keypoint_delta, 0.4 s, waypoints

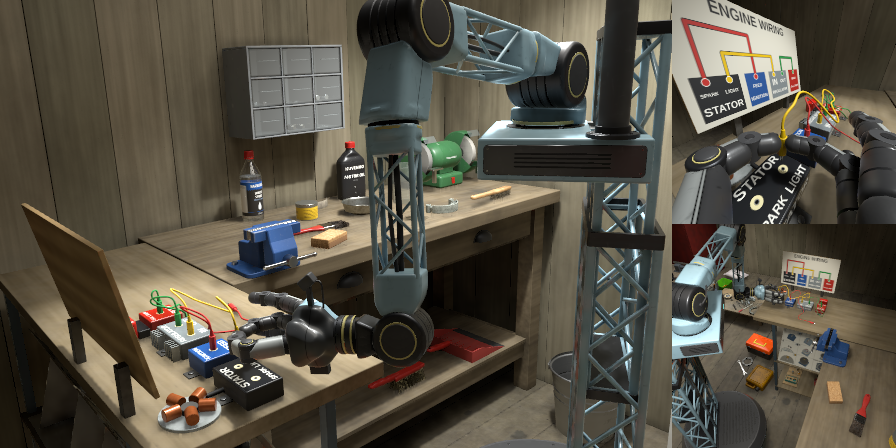R -178 418 903, -95 10 29, 29 3 96, 4, tips 0 -16 158, 30 93 177, 0 11 161, -30 93 177. Base. Camera 510, -1 25 97, 100 4 0

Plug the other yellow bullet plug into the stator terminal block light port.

R503511500500489504497488496t500508495i500501500m500485490r500501500 B500500500
